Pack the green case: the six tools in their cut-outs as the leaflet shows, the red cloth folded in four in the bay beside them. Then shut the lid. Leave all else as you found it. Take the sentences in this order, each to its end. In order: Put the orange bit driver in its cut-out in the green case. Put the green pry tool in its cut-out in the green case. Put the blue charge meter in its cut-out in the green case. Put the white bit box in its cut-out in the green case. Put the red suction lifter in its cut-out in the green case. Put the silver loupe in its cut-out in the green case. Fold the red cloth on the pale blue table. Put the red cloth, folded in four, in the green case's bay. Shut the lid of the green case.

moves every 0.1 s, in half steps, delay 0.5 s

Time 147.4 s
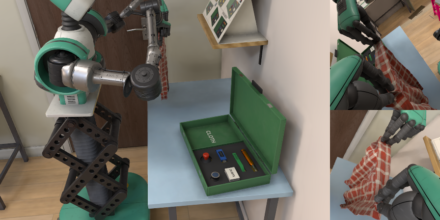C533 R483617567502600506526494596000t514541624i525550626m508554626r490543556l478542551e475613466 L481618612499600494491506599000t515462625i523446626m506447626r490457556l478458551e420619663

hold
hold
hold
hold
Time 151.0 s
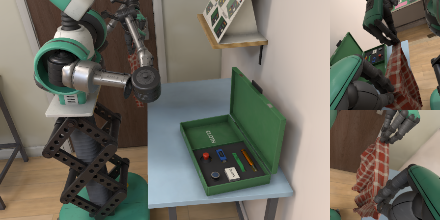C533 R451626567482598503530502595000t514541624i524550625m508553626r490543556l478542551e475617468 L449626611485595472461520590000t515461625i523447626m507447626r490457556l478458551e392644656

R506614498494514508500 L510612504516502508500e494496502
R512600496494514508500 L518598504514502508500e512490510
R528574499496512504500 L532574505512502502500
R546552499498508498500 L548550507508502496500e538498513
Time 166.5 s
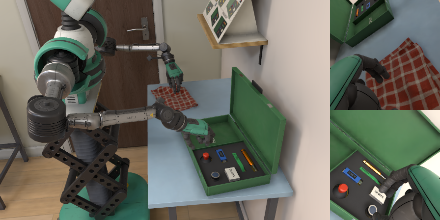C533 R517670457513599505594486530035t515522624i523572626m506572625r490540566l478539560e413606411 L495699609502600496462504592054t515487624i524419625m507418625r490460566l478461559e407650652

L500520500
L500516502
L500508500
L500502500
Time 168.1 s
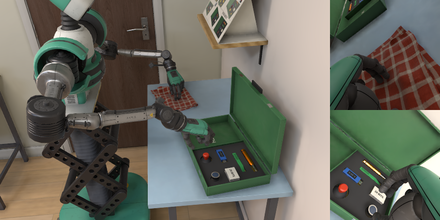C533 R517670457513599505594486530035t515522624i523572626m506572625r490540566l478539560e413606411 L496711609502600497464504593054t515488624i524419625m507418625r490460566l478461559e409653648

hold
L498510500500500500500
L498510500502500502500
hold
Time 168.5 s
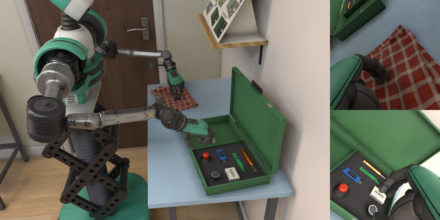C533 R517670457513599505594486530035t515522624i523572626m506572625r490540566l478539560e413606411 L496711609501600499464501593054t515488624i524419625m507418625r490460566l478461559e409653649

Lt500501500
hold
hold
hold
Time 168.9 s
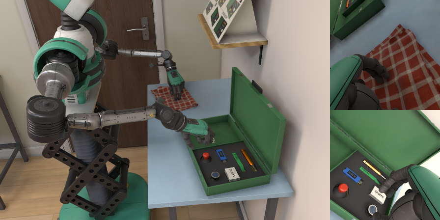C533 R517670457513599505594486530035t515522624i523572626m506572625r490540566l478539560e413606411 L496711609500600500463500593054t515487625i524419625m507418625r490460566l478461559e409653649

L500508500t500501499m499500501
Lt500496499i500505500m500504500
Lt500495500m500505500
Li500505500m500505500
L498508502t500496500i500505500m500505500
Lt500496500i500505500m500504500
Lt500495500i500505500m500505500
Li500505500m500504500
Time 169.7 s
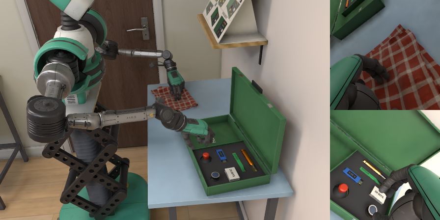C533 R517670457513599505594486530035t515522624i523572626m506572625r490540566l478539560e413606411 L496711609500600500464500593051t515487624i524420625m506420625r490460566l478461559e410653649

Lt500495500i500505500m500504500
Lt500495500i500505500m500505500
Lt500495500i500505500
Lt501495500i500505500m500505500
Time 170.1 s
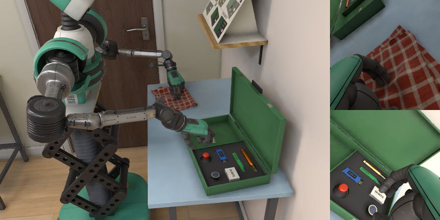C533 R517670457513599505594486530035t515522624i523572626m506572625r490540566l478539560e413606411 L496711609500600500463500593044t515484624i524425625m506426625r490460566l478461559e410653649

Lt501494500i500505500m500505500
Li500505500m500505500
Lt500494500i500505500m500505500
Lt500494500i500505500m500505500
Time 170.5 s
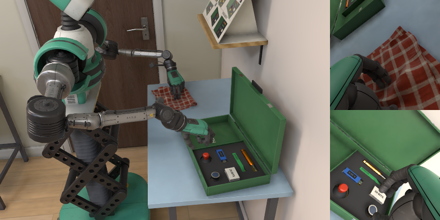C533 R517670457513599505594486530035t515522624i523572626m506572625r490540566l478539560e413606411 L496711609500600500463500593035t514481625i524429625m506431625r490460566l478461559e410653649

Lt500493500i500505500m500505500
Lt501493500i500505500m500505500
L498508500t501493500i500505500m500505500
Lt501493499i500505500m500505500
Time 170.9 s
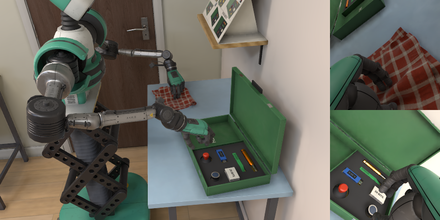C533 R517670457513599505594486530035t515522624i523572626m506572625r490540566l478539560e413606411 L496711609500600500463500593026t515477625i524435625m506437625r490460566l478461559e410653649

Lt501492499i500505500m500506500
Li500506500m500506500
Lt500498500i500506500m500506500
L498508502t500498499i500507499m500501499
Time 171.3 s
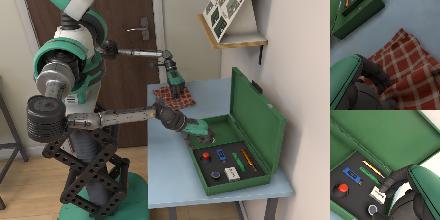C533 R517670457513599505594486530035t515522624i523572626m506572625r490540566l478539560e413606411 L496711609500600501463499593015t514472625i524441625m507442625r490460566l478461559e410653649

Lt500496499m499502499
Lt501487497i498506498m499506497r500500499
Lt502479494i497508497m499510496r500500497l501499498
L498510502t503474491i496511495m499512494
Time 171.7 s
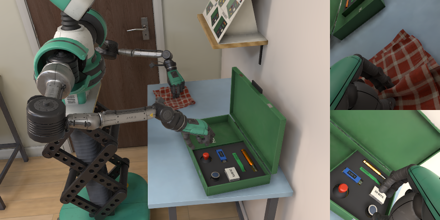C533 R517670457513599505594486530035t515522624i523572626m506572625r490540566l478539560e413606411 L496711609500600500464500593007t515468625i524446626m507447626r490460566l478461559e410653649

Lt503475491r500500497l501499497
Lm498511494r500500497
Li497509496l500500498
Lr500500497l500500498
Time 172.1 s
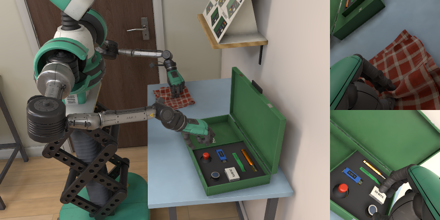C533 R517670457513599505594486530035t515522624i523572626m506572625r490540566l478539560e413606411 L496711609500600500464500593005t514468625i525449626m506448626r490460565l478461559e410653649

L500508502l500500498
Lr500499497l500499498
Lr500499497l500499498
Ll500499498
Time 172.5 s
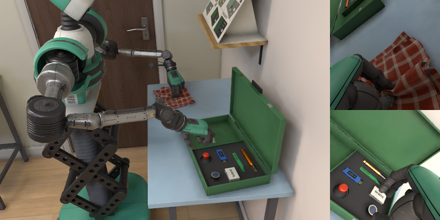C533 R517670457513599505594486530035t515522624i523572626m506572625r490540566l478539560e413606411 L496711609500600500464500593000t514465624i524451625m507449625r490460562l479460556e410653649

L500504500r500499498l500499498
L500494500500502500500
L500476502496504498500r500499499
L500446502492504494500r499498499
R500498500500502500500 L498424500490504492500
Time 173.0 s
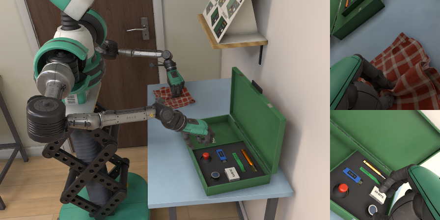C533 R517670457513599505594486530035t515522624i523572626m506572625r490540566l478539560e413606411 L496711609500600500464500593000t514464624i523451625m506450625r490459558l478459553e410653649

L498412498490506492500
L502410492488506492500
L513418478486508492500
L523434461486508490500
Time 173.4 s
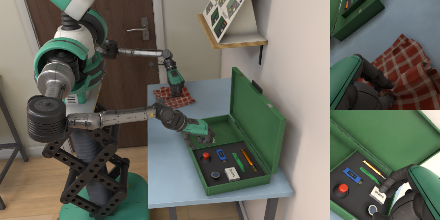C533 R517670457513599505594486530035t515522624i523572626m506572625r490540566l478539560e413606411 L496709609500600499465501594000t514464624i523451625m506450625r490458556l478458551e409652649

L535458441486508490500
L544480425486508490500
L548494419488506492500
L548502417488506492500
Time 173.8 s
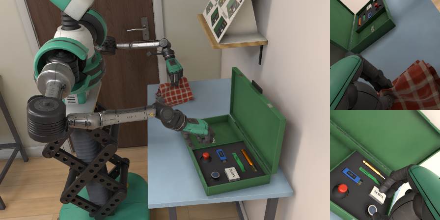C533 R517670457513599504595486529035t515522624i523572626m506572625r490540566l478539560e413606411 L496691608507599492469510594000t514464624i523451625m505450625r490457556l478458551e408648653

L548504417488506490500
L548504419488506490500
L546504423490504492500
L546506429494502494500
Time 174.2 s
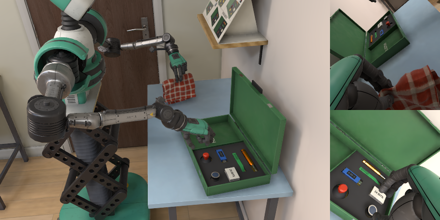C533 R517670457513599504595486529035t515522624i523572626m506572625r490540566l478539560e413606411 L503681596513597481476522595000t514464624i523451625m505450625r490457556l478458551e415651649

L544508435
L542512437
L536514435
L530516431504500500500
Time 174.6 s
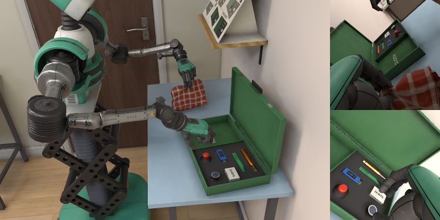C533 R517670457513599504595486529035t515522624i523572626m506572625r490540566l478539560e413606411 L514682578518594472482531593000t514464624i523451625m505450625r490457556l478458551e426657638

L524520425508500500500
L518522420510498502500
L514522420510498502500
L514522420510498500500
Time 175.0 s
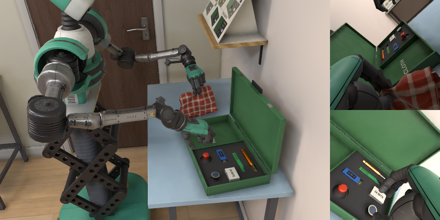C533 R517670457513599504595486529035t515522624i523572626m506572625r490540566l478539560e413606411 L524684564520593470483534593000t514464624i523451625m505450625r490457556l478458551e436659628

L514522418508498500500
L512522418506498500500
L512524420504498500500
L512526426504500500500
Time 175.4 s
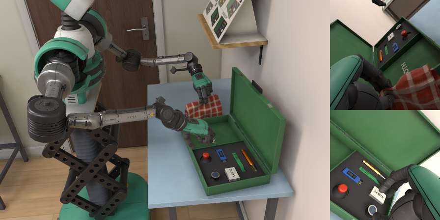C533 R517670457513599504595486529035t515522624i523572626m506572625r490540566l478539560e413606411 L529688548518595474483529594000t514464624i523451625m505450625r490457556l478458551e444658617

L512528434
L509532440
L507538446e517480458
L507534452e521472465
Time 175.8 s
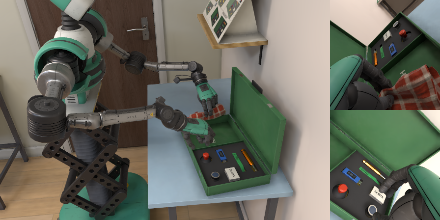C533 R517670457513599504595486529035t515522624i523572626m506572625r490540566l478539560e413606411 L532693530518596480482523596000t514464624i523451625m505450625r490457556l478458551e450656604

L507526466e517476468
L505516478e509484476
L502508490
hold
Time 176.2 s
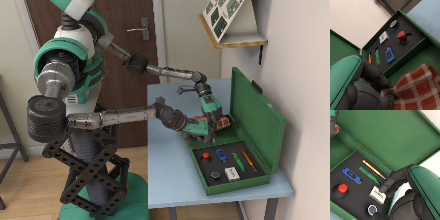C533 R517670457513599504595486529035t515522624i523572626m506572625r490540566l478539560e413606411 L535700516517597482482521596000t514464624i523451625m505450625r490457556l478458551e454653592

hold
hold
L500500498
L500500494
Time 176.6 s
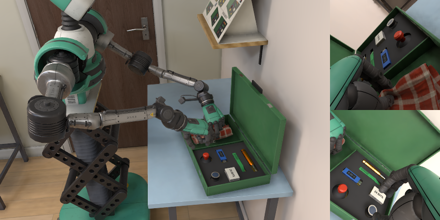C533 R517670457513599504595486529035t515522624i523572626m506572625r490540566l478539560e413606411 L536706508517597482482521596000t514464624i523450625m505450625r490457556l478458551e458648585

L500500490e506490496
L502500492e508490498
L502500498t502485495i499504498m500505497r500501502l500501501e504494500
Lt501496498i501493500m501495499r500501503l501502503
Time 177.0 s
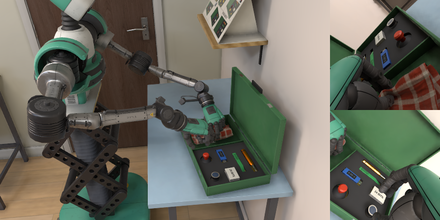C533 R517670457513599504595486529035t515522624i523572626m506572625r490540566l478539560e413606411 L536706507518597482482521596000t514464624i523450625m505450625r490457556l478458551e458647584

Lt501504500i501488500m501488500r500502508l501502505
Lt500506500i500486501m500488500r500501505
Lt500508501i500491500m500491501
Lt500504501i500497500m500497501r500500502l500500502
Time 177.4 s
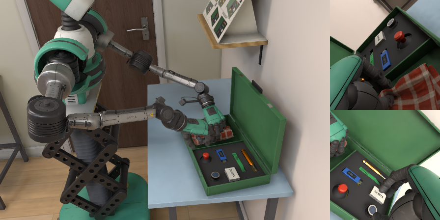C533 R517670457513599504595486529035t515522624i523572626m506572625r490540566l478539560e413606411 L537706506518597482482521596000t514464624i523450625m505450625r490457556l478458551e459646583

hold
R500498502 L500498498i500501500m500501500r500500502l500500502
R504492506 L500492494t500499500r500500502
R512484512 L500482492l501500502
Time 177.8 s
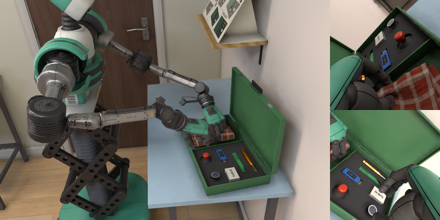C533 R517670457513599504595486529035t515522624i523572626m506572625r490540566l478539560e413606411 L537706506518597482482521596014t515467624i524438626m506438625r490459562l479460556e459646583

R523470525500502498500 L498464494r500501501e511486524
R537454539 L496446500500498500500t500502500i500498500m500498500r500501501e519480542
R549438553500504496500 L494434504500496502500t500507500i500494500m500494500e517480546
R558428563500504494500 L494428504500494502500i500494500m500494500e513482540
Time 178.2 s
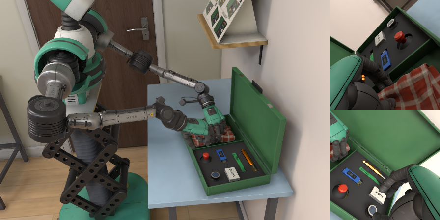C533 R517670458513599504595486529035t515522624i523572626m506572625r490540566l478539560e413606411 L537706505518597482482521596018t515470625i524437625m506437626r490459564l478461558e459646583

R564420568502504494500e575482524 L494428508500490502500e511484540
R566418568502504494500 L492430514500486504500
R566416570500506494500 L485448536500486506500
R568422570500506494500 L477468559500484504500
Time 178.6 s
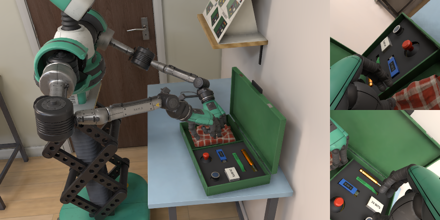C533 R523662464514599504595485528035t515522624i523572626m506572625r490540566l478539560e418606412 L536697504518597483481521596019t515470625i524436625m506436626r490460566l479461559e461643588

R576430564500506494500 L468482587500480504500
R583444558500504494500 L459486605500478506500
R585464546500504492500e569484560 L453488617502476508500
R585480534502504492500e561488560 L451488621502476508500
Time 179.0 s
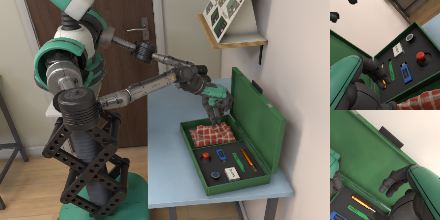C533 R537646478519598505595481524035t515522624i523572626m506572625r490540566l478539560e434603417 L534682507517597484472520594030t515476625i524431625m506431626r490460566l479461560e464640597

R579492524502504494500e551494557 L451488621502476508500e439488607
R570502516500504494500 L451488621502474508500
R552504509 L451486623500474508500
R532506503500502496500 L451488625500476508500
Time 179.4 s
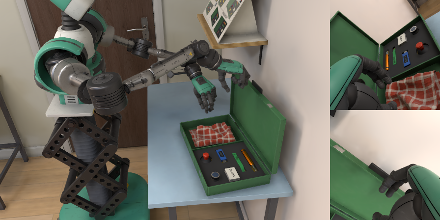C533 R554632492522597505595477521035t515522624i523572626m506572625r490540566l478539560e451599428 L527678526517598487458519589030t515476625i524431625m506431626r490460566l479461560e459642616

R514504500 L453488625502476508500
R504502498 L453488623502474508500
L453488621502474508500
L455488617502476508500
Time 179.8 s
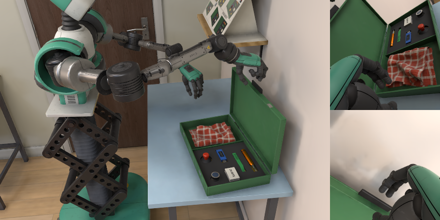C533 R570630497526597505595474518035t515522624i523572626m506572625r490540566l478539560e463597441 L516676553514599490441516579030t515476625i524431625m506431626r490460566l479461560e446640639

L461488601502480506500
L470490581500484504500
L479494555500488504500
L487496536500492504500
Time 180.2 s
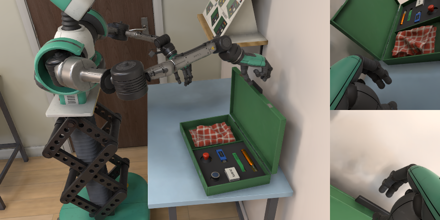C533 R573631497527596505595473517035t515522624i523572626m506572625r490540566l478539560e465598444 L506673579511599493426513566030t515476625i524431625m506431626r490460566l479461560e427631657

hold
L500500506
hold
hold
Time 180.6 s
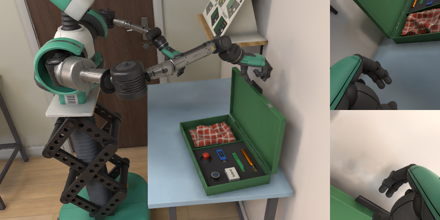C533 R573631497527596505595473517035t515522624i523572626m506572625r490540566l478539560e465598444 L498671599508600495417510555030t515476625i524431625m506431626r490460566l479461560e410615667

hold
hold
hold
R498500498
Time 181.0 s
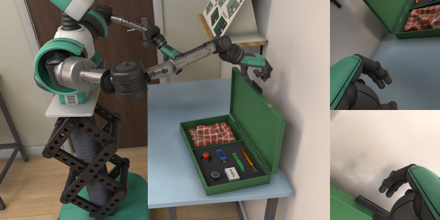C533 R573631497527596505595473517035t515522624i523572626m506572625r490540566l478539560e465598444 L497671602507600495416509553030t515476625i524431625m506431626r490460566l479461560e407610667

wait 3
R498510500
R494522498
R486528496
R476524495500502500500
R454518493
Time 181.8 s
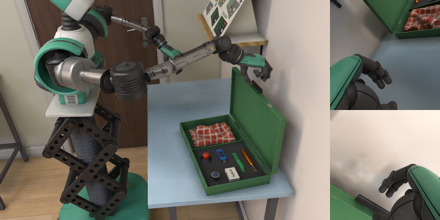C533 R573631497527596505595472517035t515522624i523572626m506572625r490540566l478539560e465598444 L497671602507600495416508553030t515476625i524431625m506431626r490460566l479461560e407610667

R430510488
R410516484500500494500m500499500e440504434
R398526481502500488500i500499499m500498500e428512430 L498498498
R394540481504498484500e418522432
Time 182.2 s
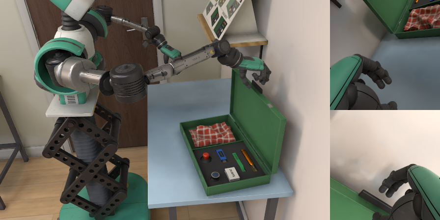C533 R571635497527596505595472517035t515522624i523572626m506572625r490540566l478539560e464600442 L497671602507600495416508553030t515476625i524431625m506431626r490460566l479461560e407610667

R398554483504498484500
R404560486502500482500m501499500
R410570486502500484500
R418578486502500484500
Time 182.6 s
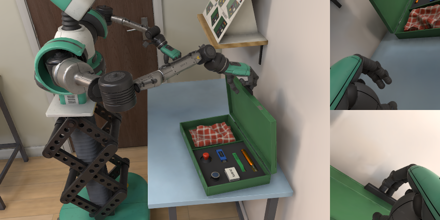C533 R558638494529595504594470516036t515522624i523573626m506573625r490540566l478539560e455601432 L497671602507600495416508553030t515476625i524431625m506431626r490460566l479461560e407610667

R424584486502500482500
R434590488502500482500m499501500
R442594491502500482500
R454594493502500482500
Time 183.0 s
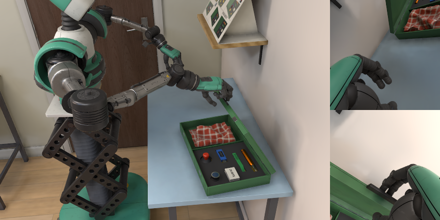C533 R537648490542590507589457515034t515522624i523572625m506572625r490540566l478539560e438607419 L497670602507600495416509553030t515476625i524431625m506431626r490460566l479461560e407610667

R466590493502498482500i500500501
R476574497502498486500t499501501e516528510
R484558498502500490500e518522510
R490544500500500492500
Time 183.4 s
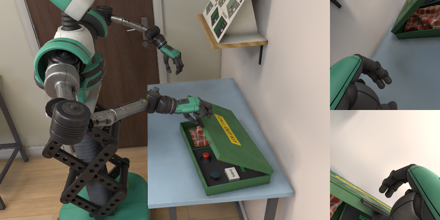C533 R521666487554584509583446514035t515521624i523572625m507571625r490540566l478539560e426612414 L497671602507600495416509553030t515476625i524431625m506431626r490460566l479461560e407611667

R490540500500500494500
R494534498500500496500
R496532498500500496500t500502499
R496528498t500500499
